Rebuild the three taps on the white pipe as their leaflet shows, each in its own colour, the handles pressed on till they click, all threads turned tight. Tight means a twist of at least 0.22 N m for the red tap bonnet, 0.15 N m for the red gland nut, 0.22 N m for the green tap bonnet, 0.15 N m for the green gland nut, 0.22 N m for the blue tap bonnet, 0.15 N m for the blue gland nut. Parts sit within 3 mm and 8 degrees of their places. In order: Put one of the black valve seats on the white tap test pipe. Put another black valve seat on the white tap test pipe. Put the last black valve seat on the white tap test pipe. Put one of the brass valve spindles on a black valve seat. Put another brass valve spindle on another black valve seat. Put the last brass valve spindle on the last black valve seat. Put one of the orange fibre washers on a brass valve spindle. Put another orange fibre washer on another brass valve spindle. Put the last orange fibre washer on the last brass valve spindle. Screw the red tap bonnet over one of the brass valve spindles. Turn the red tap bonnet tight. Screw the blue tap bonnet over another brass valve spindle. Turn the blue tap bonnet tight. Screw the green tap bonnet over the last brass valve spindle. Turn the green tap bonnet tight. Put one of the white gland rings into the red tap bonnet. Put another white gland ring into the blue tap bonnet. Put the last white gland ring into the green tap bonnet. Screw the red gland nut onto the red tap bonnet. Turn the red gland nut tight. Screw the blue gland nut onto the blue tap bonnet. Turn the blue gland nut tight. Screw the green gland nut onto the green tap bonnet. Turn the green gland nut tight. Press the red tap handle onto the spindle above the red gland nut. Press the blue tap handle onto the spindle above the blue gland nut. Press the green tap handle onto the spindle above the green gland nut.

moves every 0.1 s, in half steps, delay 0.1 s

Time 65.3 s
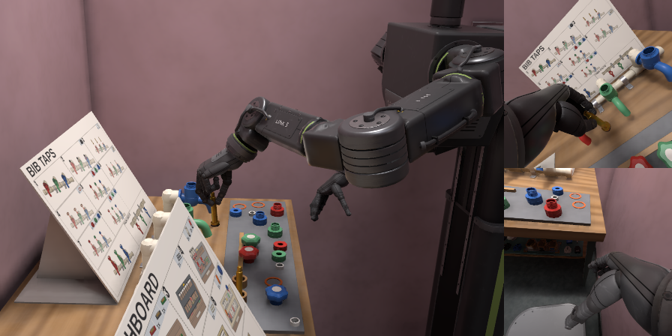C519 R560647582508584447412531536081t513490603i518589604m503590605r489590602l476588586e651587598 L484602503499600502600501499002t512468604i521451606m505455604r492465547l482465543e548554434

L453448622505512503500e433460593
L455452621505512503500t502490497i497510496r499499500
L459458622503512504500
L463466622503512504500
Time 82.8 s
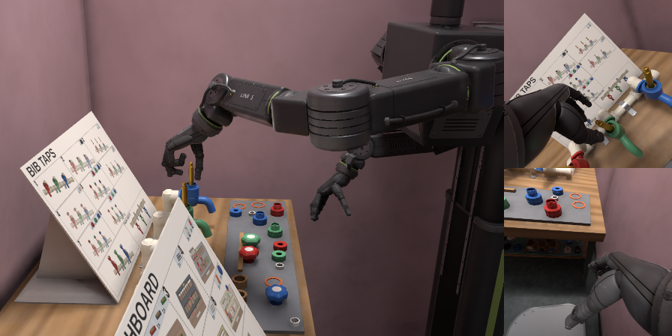C519 R560646582508584447412531536081t513490603i518589604m503590605r489590602l476588586e651587598 L469594513500600500599500484040t513494606i517424607m504459587r492466555l482468550e537545448

Lm500500490
Lm500500496
Lt500501500
Lm500500499
L509498496500502500500t500495501i499510499
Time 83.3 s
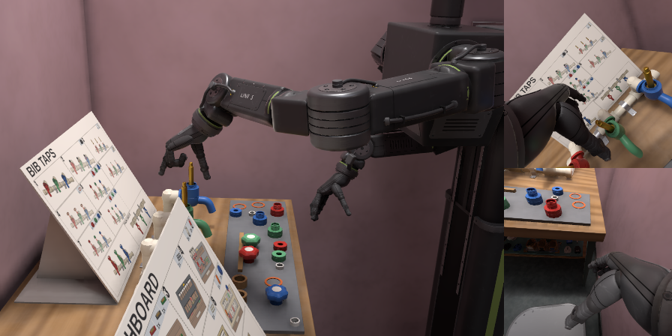C519 R560646582508584447412531536081t513490603i518589604m503590605r489590602l476588586e651587598 L469594513500600500599500484061t512511603i513411604m505463562r492466555l482468550e537545448

L522498486500508500500t500491500i499516492
L545504471500516500500t500489495i500516488
L570514451500528500500t500487489i500510489
L590530439500536500500t500488487i500503494
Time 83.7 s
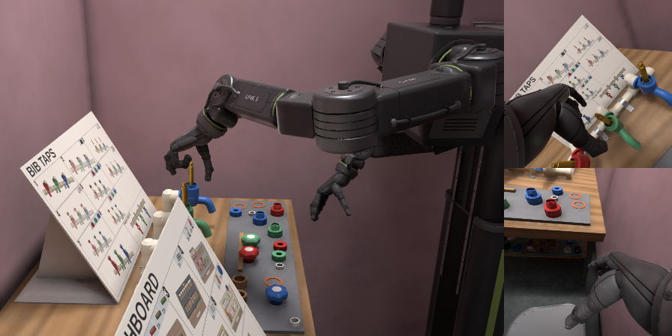C519 R560647582508584446412531536081t513490603i518589604m503590605r489590602l476588586e651587598 L473594510500600500598500478041t513500602i513429595m505463562r492466555l482468550e539545445

L600544431500542498500t500493496i500501499
L604558428500544498500t500497501i501505498m500500498r500500499l500499499
L602568429500546498500t500499498i500501500m500501500r500501501l500500501e589510417
L600576431500546498500t500498497i500501499m500501500r500501500l500499500e591508425
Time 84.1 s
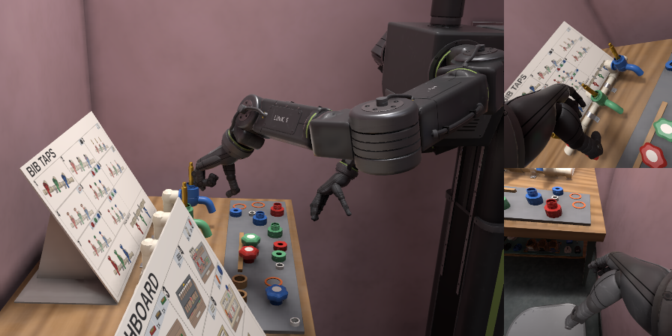C519 R560646582508584447412531536081t513490603i518589604m503590605r489590602l476588586e651587598 L488601499499600500590500457030t513491595i513433591m505463561r492466555l482467549e550547430

L599582433500546498500t500502497i500498500m500500501r500500501l500500501e587504436
L595584436500546498500t500501499
L592588441502544498500t500500499i500499500
L581586447502542498500
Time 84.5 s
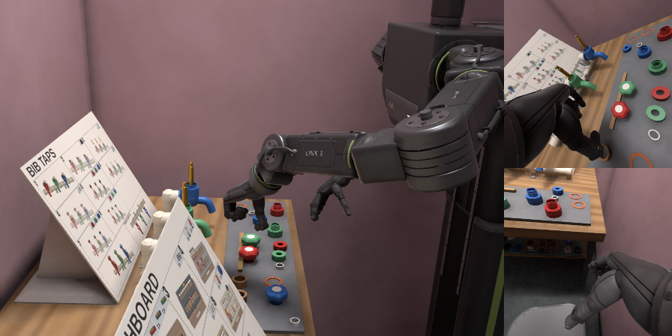C519 R560646582508584447412531536081t513490603i518589604m503590605r489590602l476588586e651587598 L504615489500600499576500435030t513491592i513432591m505464562r492466556l482467550e565549419

L569580456502536500500
L552566465500530500500
L538550474500520500500
L524534485500514500500
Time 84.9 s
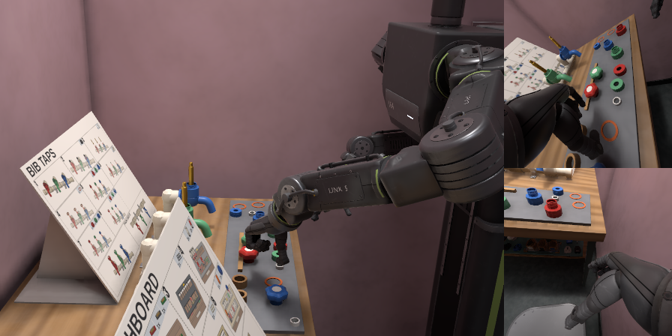C519 R560646582508584447412531536081t513490603i518589604m503590605r489590602l476588586e651587598 L514627481500600500562500421029t513490591i513432591m505463562r492466556l482467550e573550415

hold
hold
hold
hold
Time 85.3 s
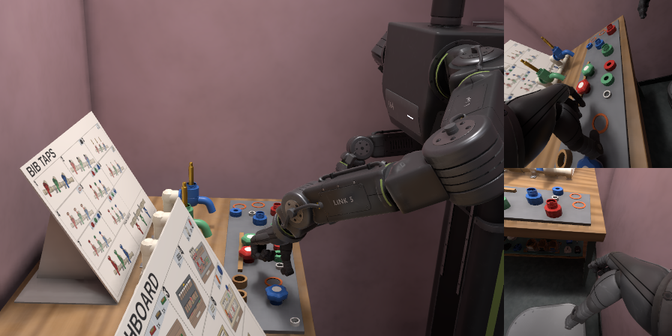C519 R560646582508584447412531536081t513490603i518589604m503590605r489590602l476588586e651587598 L516631480500600500558500419029t513490591i513432591m505463562r492466556l482467550e574551414

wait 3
L501498504
hold
hold
L500500502
hold
hold
L500510500
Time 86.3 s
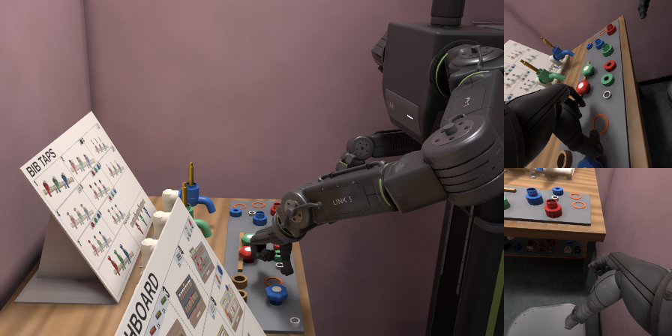C519 R560646582508584447412531536081t513490603i518589604m503590605r489590602l476588586e651587598 L516630480500600500558500419029t513490591i513432591m505463562r492466556l482467550e574551414

L500522500
L500534502
L500540502
L500534502
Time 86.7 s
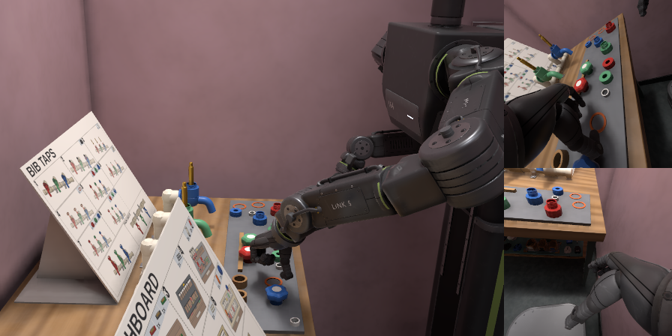C519 R560646582508584447412531536081t513490603i518589604m503590605r489590602l476588586e651587598 L516633480500600500558500419029t513490591i513432591m505463562r492466556l482467550e573552415

L502526502
L502516502
L502512502
hold
